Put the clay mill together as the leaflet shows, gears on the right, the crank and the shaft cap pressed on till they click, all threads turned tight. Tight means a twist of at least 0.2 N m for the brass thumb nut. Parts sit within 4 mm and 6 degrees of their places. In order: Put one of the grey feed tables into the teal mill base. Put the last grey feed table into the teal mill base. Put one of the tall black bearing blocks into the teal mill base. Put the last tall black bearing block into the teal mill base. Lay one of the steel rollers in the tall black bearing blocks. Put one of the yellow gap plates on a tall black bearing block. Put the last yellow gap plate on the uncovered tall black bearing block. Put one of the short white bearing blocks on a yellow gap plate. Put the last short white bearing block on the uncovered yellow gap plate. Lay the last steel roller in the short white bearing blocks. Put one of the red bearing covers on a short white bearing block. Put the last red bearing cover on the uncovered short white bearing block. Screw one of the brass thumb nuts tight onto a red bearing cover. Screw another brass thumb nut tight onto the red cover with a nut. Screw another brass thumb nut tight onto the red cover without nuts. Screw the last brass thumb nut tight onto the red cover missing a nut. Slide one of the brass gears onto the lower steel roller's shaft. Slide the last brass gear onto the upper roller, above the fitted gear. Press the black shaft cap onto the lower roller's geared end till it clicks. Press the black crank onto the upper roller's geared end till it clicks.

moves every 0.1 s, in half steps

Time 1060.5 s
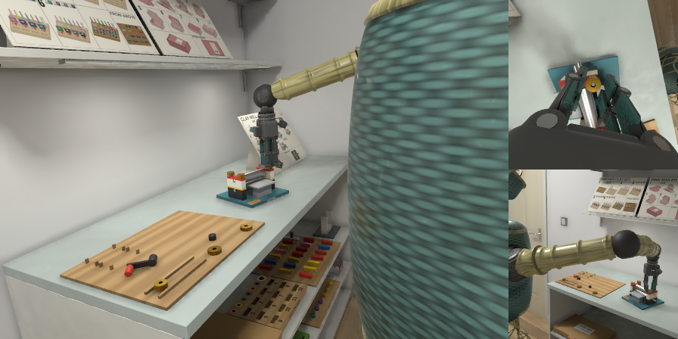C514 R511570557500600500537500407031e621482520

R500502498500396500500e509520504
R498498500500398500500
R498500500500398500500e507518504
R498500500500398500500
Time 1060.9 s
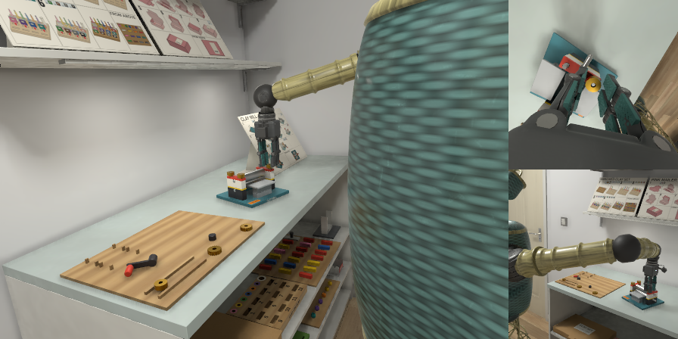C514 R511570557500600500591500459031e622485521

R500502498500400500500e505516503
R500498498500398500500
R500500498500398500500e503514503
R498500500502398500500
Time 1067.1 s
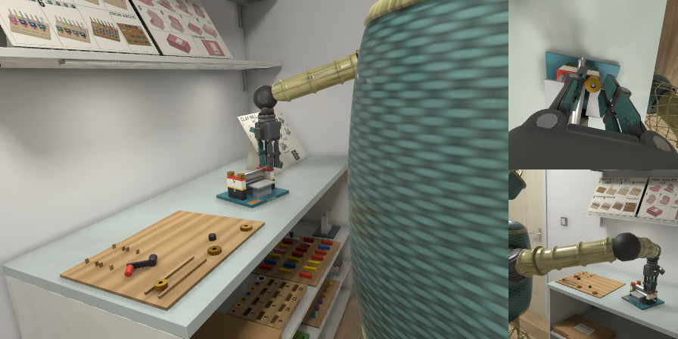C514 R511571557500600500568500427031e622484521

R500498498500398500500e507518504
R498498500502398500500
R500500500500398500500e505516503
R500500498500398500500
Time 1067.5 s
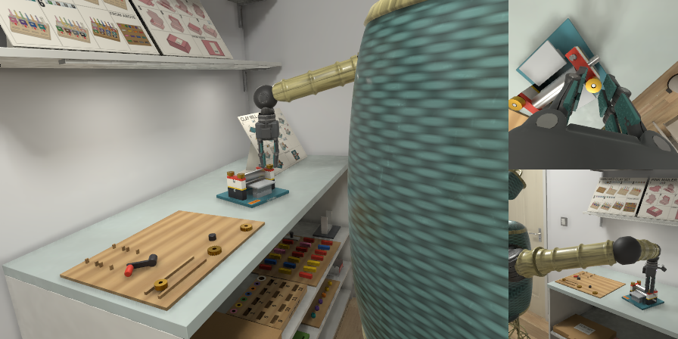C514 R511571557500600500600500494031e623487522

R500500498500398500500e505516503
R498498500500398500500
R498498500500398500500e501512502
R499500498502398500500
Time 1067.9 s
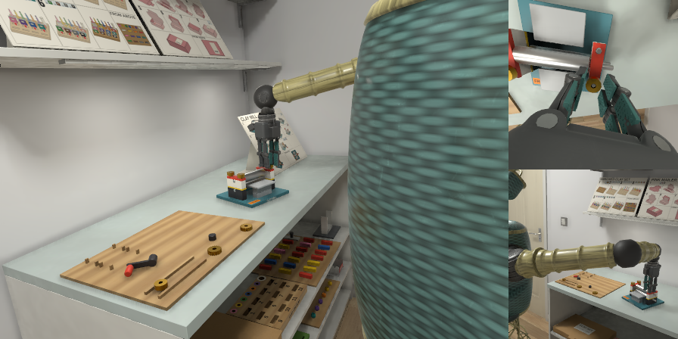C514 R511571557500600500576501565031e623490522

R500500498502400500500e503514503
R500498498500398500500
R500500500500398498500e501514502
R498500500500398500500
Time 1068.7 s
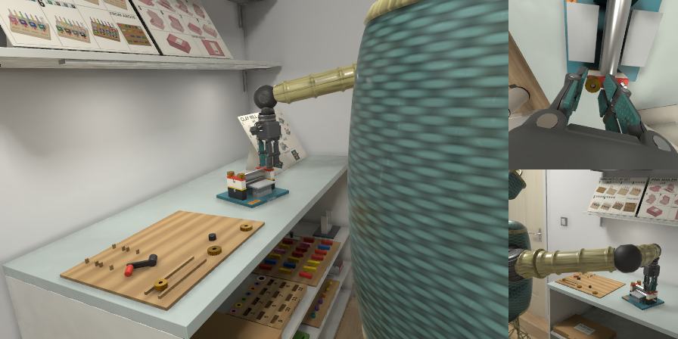C514 R511571557500600500439500579031e625494523

R499500498500398500500e500510502
R500500500500398500500
R500500498500398500500e501514502
R499498498502398500482
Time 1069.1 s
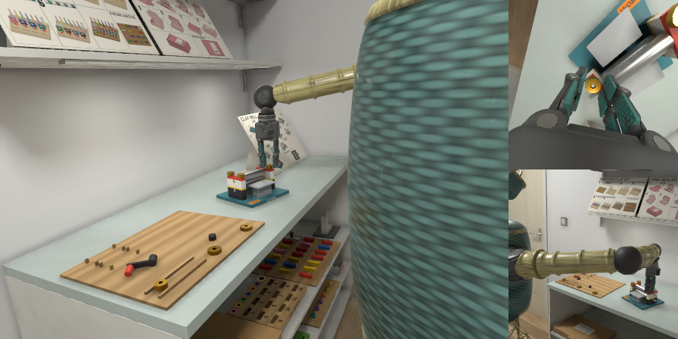C514 R511571557500600499401500515031e625496523

R500500500502428500500
R500498500500470500500
hold
hold
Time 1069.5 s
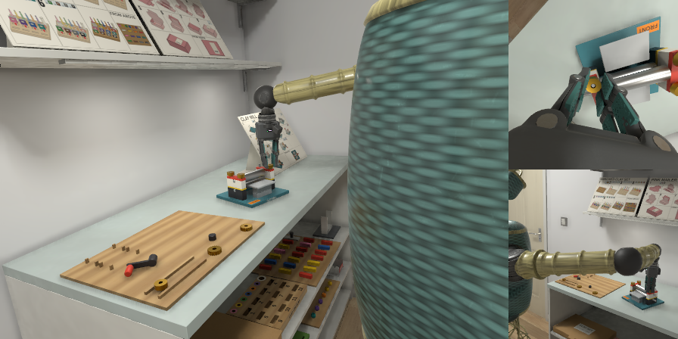C514 R511571557500600499401500483022e625497523

R499498498500530500500e500500500
R499498498500572500500e500500500
R499498498500596500500
R499498498500602500500e496490499
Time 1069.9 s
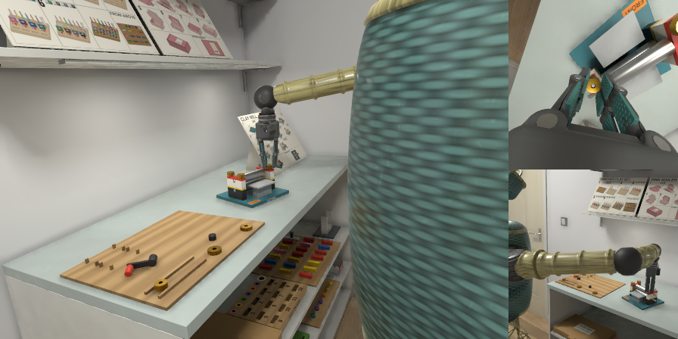C514 R511571557500600500403500526022e625496523

R499498498500602500500e498494500
R499498498500602500500
R499498498500604500500e496492499
R499498498500602500500
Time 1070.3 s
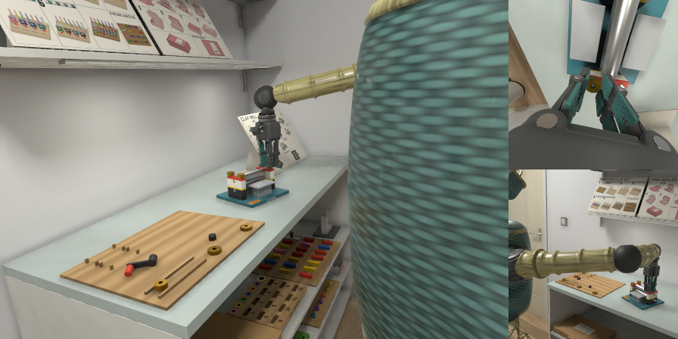C514 R511571557500600500449500586022e624494523

R499498498500602500500e500492498
R499498498500602500500
R499498498500602502500e500490498
R499498498500602502500
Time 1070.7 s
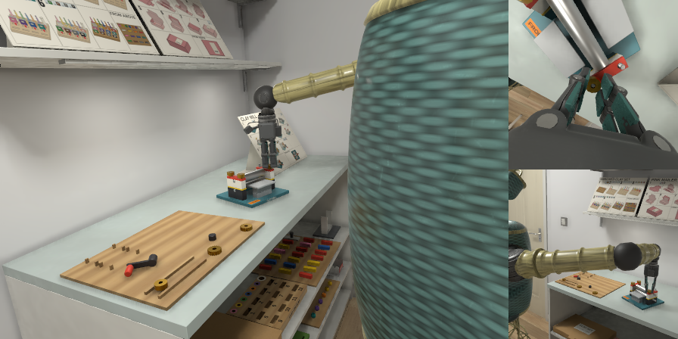C514 R511571557500600500522500598022e624492522

R499498498500602502500e496492499
R499498498498602500500
R499498498498602500500e499490498
R499498498500602502500e498494500
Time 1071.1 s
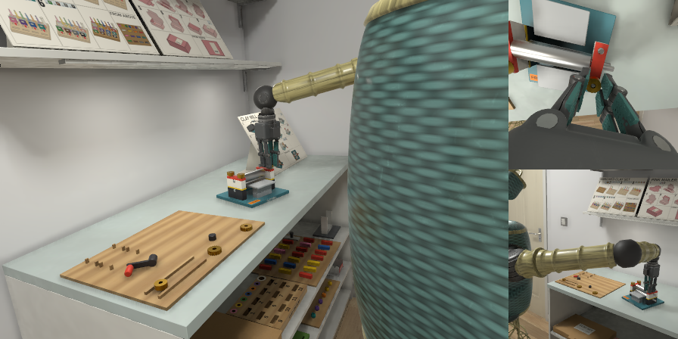C514 R511571557500600500583500555021e623489522

R500498498500602502500
R499496498500602502500e499488498
R499496498500602500500
R499496498500602500500e497490497
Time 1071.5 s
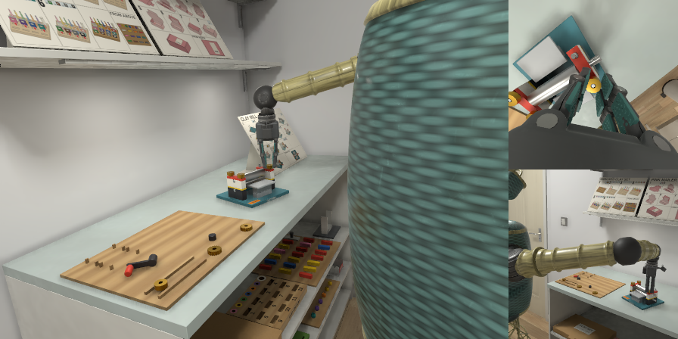C514 R511571557500600500599500483021e622487521

R499496498500602500500
R499496498500602500500e497488497
R500496498500602500500
R500496498500602500500e497486497
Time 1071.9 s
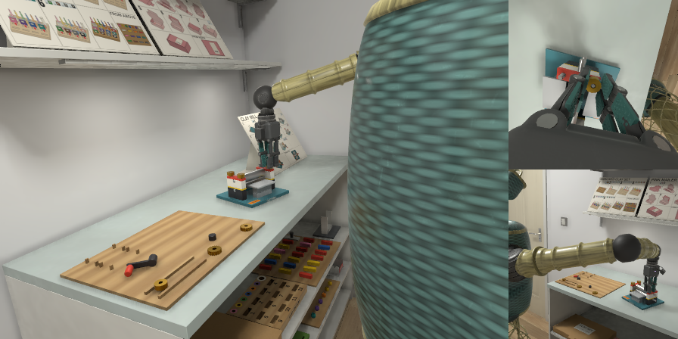C514 R511571557501600500559500419021e621484521

R500496498500602500500
R500496498500584500510e501488496
R500496498500544500509
hold
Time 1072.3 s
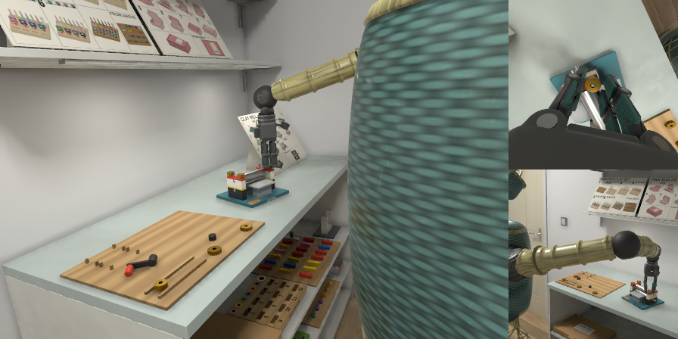C514 R511571556501600500506500400032e621482520

hold
hold
R500500500
hold
R498500500
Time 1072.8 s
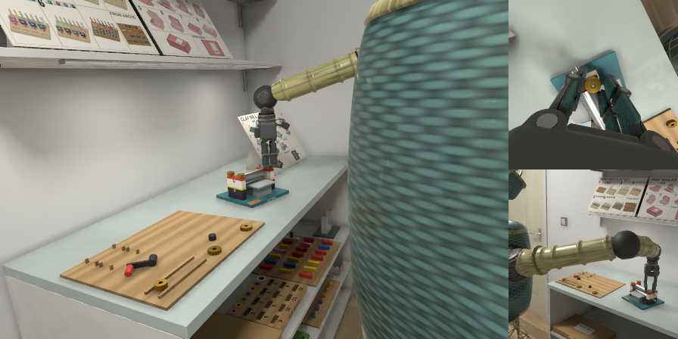C514 R511571557501600500506500400031e621482520

hold
R499498498500480500500
R499498498500440500500e506508501
R500498498502410500500
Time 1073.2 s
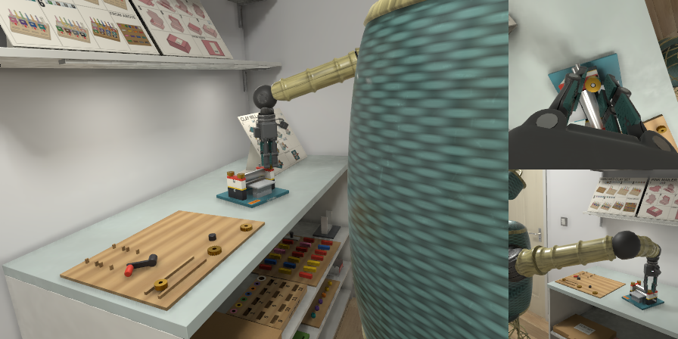C514 R511571557500600500526500403031e621482521

R500500500500400500500e507518504
R498498500500398500500
R499500498500398500500e507518504
R499500498500396500500
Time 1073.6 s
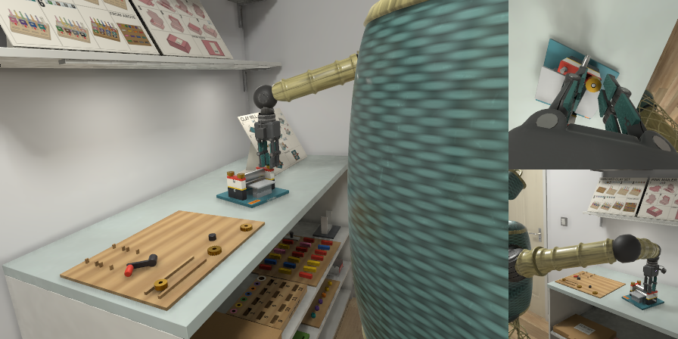C514 R511571557500600500585500448031e622486521

R500500500500398500500e505516503
R500498500500398500500
R500500498500398500500e505516503
R500500498500396500500
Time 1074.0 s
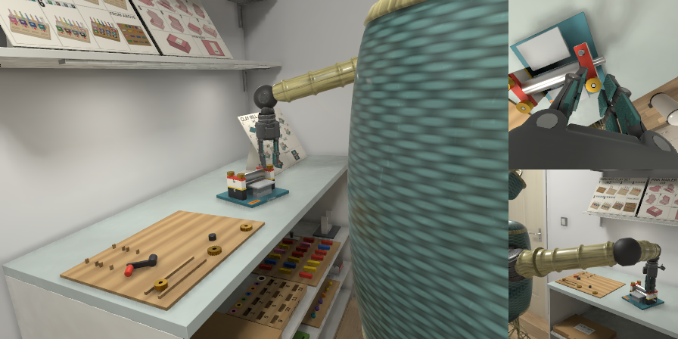C514 R511571557500600500598500522031e623489522

R500500500502398500500e503514503
R498498500502398500500
R499500498500398500500e501512502
R499498498500398500500
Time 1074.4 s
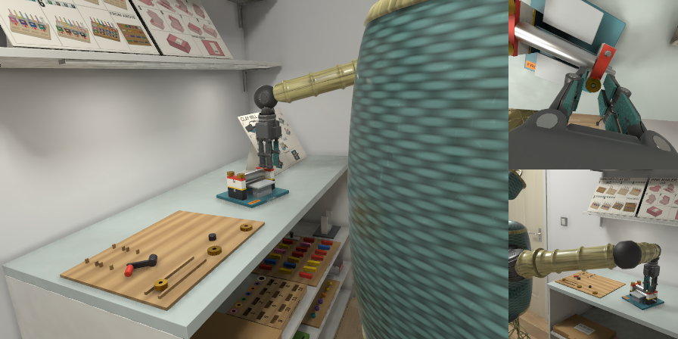C514 R511571557499600500555500583031e624491522

R499500498500398498500e501514502
R500498498502396499500
R500500500500396500500e501512502
R500498500500398500500
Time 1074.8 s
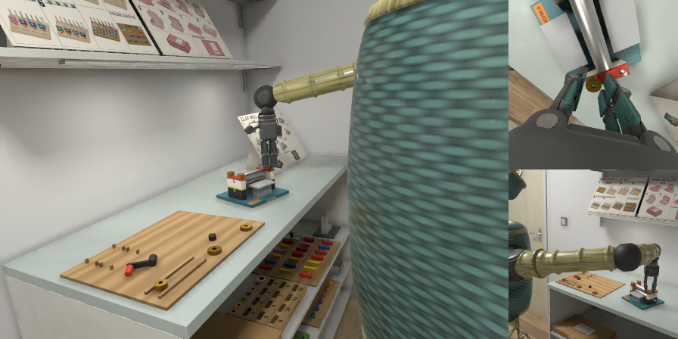C514 R511571557500600500482500598031e624493523

R498500500500398500500e500510502
R498498500500398500500e501514502
R500500498500398500500
R500500498500398500500e504510501
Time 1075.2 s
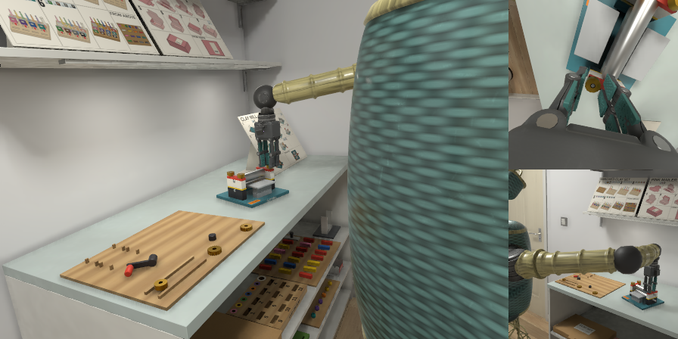C514 R511571557500600499419500558031e624495523

R499498498502398500500
R498498500502396500500e504510501
R500498500500398500500
R500500500500398500500e500510502
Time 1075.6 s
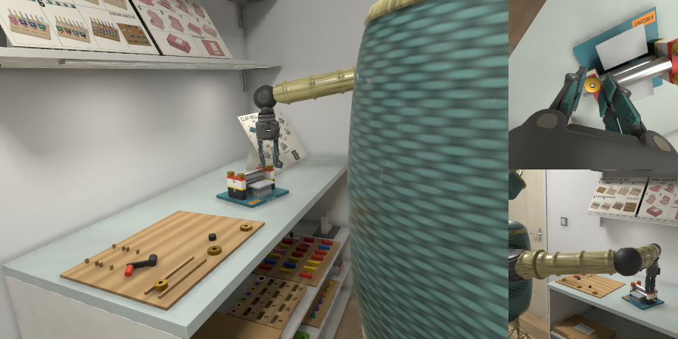C514 R511571557500600500401500485031e625497523

R500500498500400500482
R500500498500432500500
R499498498500472500500
R499498498
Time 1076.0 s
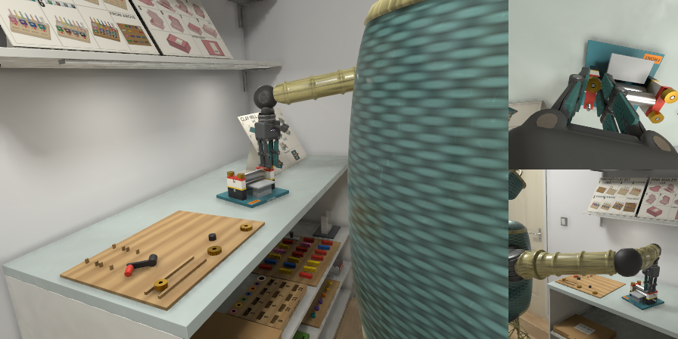C514 R511571557500600500420500440022e625498523

R499498498500504500500
R499498498500536500500e502506500
R499498498500574500500
R499498498500598500500e498494500
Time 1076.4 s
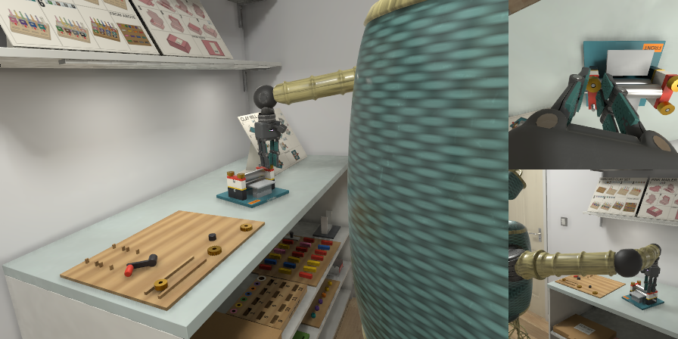C514 R511571557500600500407500463022e625498523

R499498498500602500500
R499498498500602500500e498494500
R499498498500602500500
R499498498500602500500e500492498
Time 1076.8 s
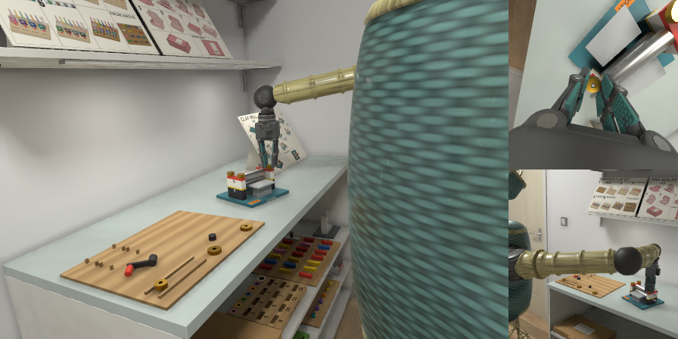C514 R511571557500600500407500538022e625496523

R499498498500602500500
R499498498500602500500e500492498
R499498498500602502500
R499498498500602502500e498494500
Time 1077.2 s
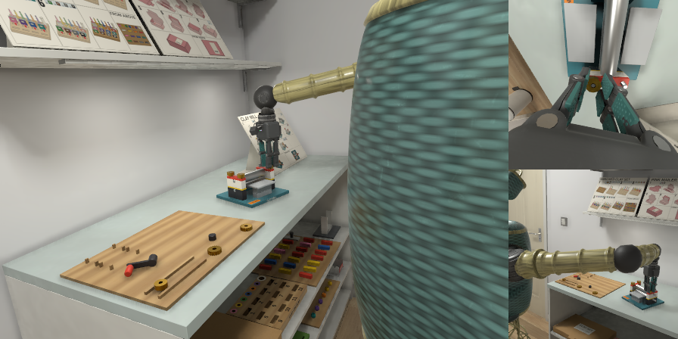C514 R511571557500600500459500591022e624494523

R499498498500602500500
R499498498500602500500e496492499
R499498498500602500500
R499498498500602500500e500492498
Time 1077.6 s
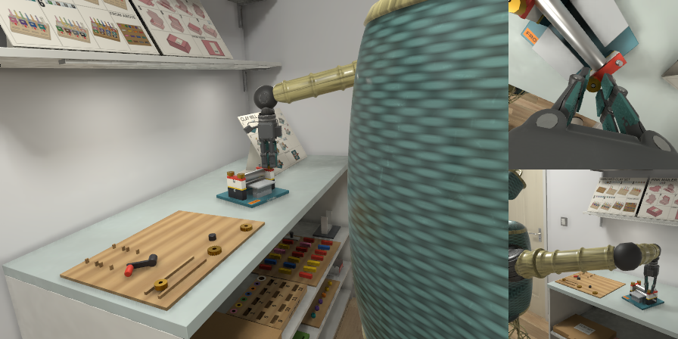C514 R511571557500600500533500594022e624492522

R499498498500602500500
R499498498500602500500e500492498
R499498498500602500500
R499498498500602502500e496492499
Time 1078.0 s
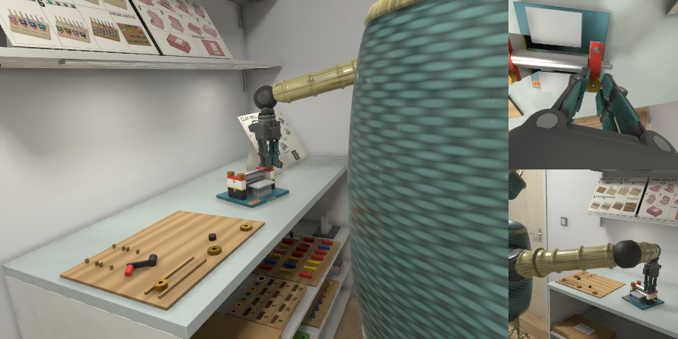C514 R511571557500600501589500545022e623489522

R499498498500602502500
R499498498500602502500e497488497
R499498498500602500500
R499498498500602500500e499490498
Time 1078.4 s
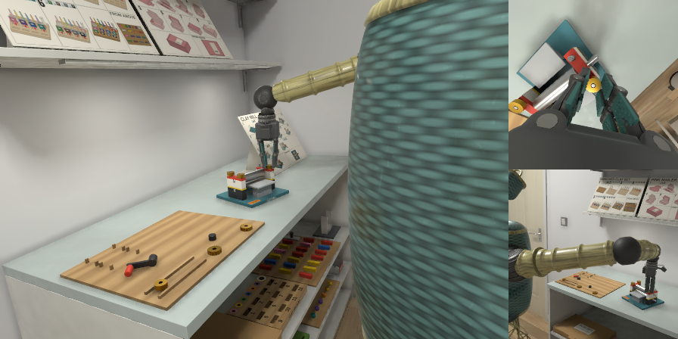C514 R511571557500600501596500471022e622486521

R499498498500604500500
R500498498500604502500e497486497
R500498498500580502500
R500498498500540500500
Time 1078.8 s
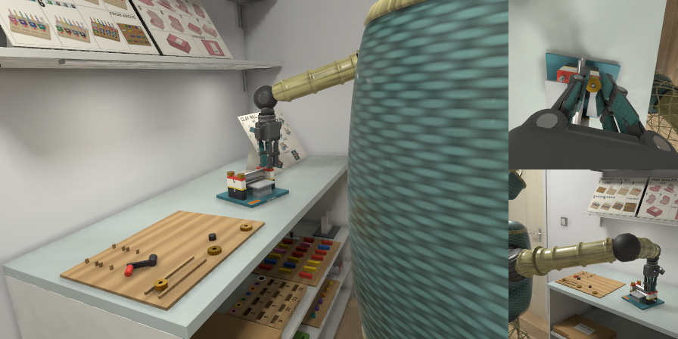C514 R511571557500600501556501417022e622484521

hold
R500498498500504500500
hold
hold
R500498498500502500510
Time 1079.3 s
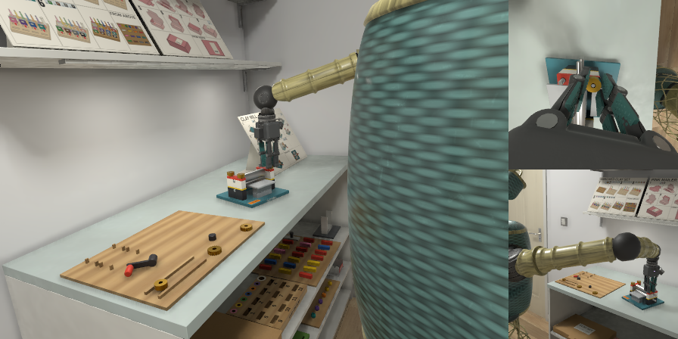C514 R511571557500600501552500414022e621483521

R500498498500502500509
hold
R500498500
R499490498
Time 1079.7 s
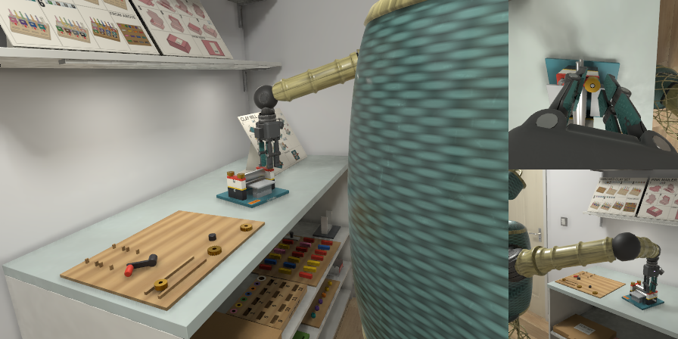C514 R511571557500600501551500414031e622483521

R494474490500496500500e498496500
R488470474500490500500e496494499
R482484455500480500500e494492499
R473498438500472500500e488494499
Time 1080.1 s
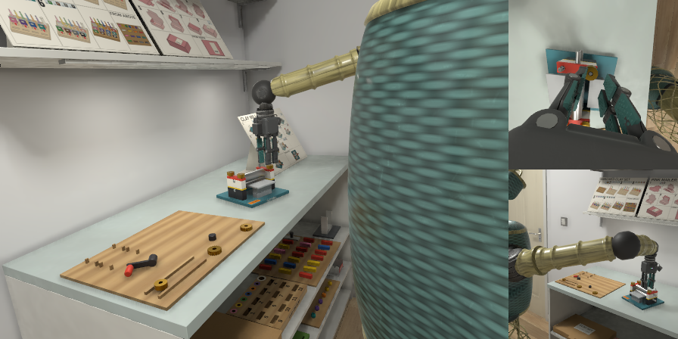C514 R509566552500600501558500418031e621482520

R468504427500466500500e484496500
R467506422500464500500e477496501
R469506421498464500500e477496501
R469506421498464500500e475496500
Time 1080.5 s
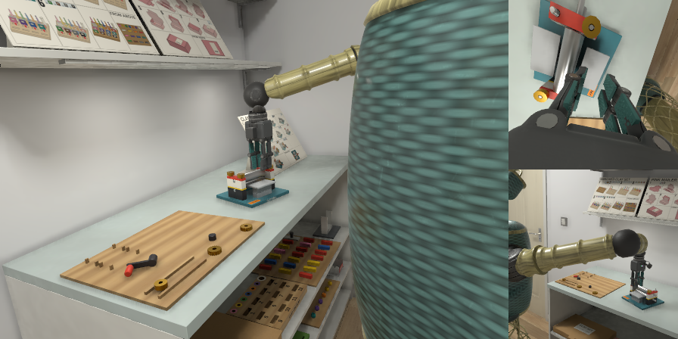C514 R502567536500600500577500436031e617481520

R467506420500462500500e471500501
R465506420500462500500e467498500
R464506418500464500500e463496500
R465506420498464500500e461496499
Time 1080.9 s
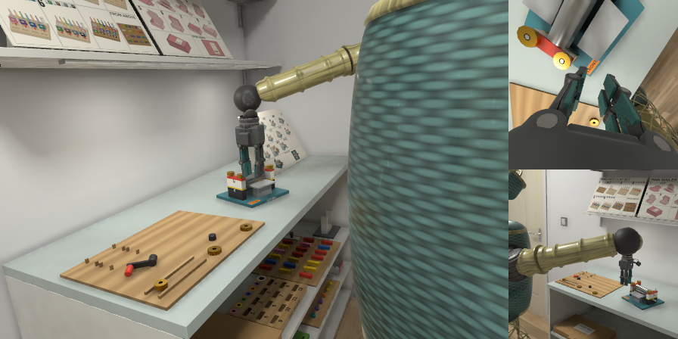C514 R495569518500600501591500460031e610480520

R467506420498464500500e459498499
R467508420500464500500e457498498
R467508420500464500500e455500498
R467506420498464500500e453500497
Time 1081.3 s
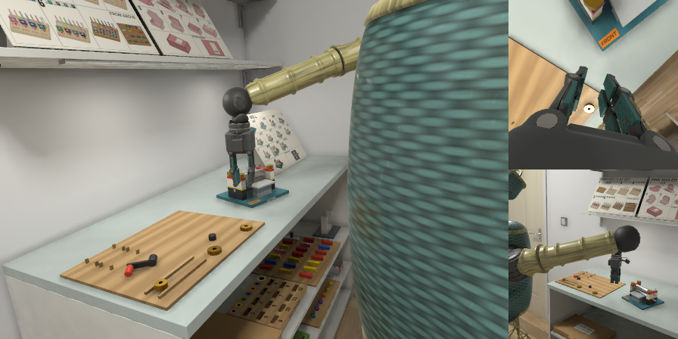C514 R487570501500600501599500486031e601479520

R467506420498464500500e449502496
R467506422500462500500e448498494
R467508420500462500500e445496491
R465506420498464501500e445500491
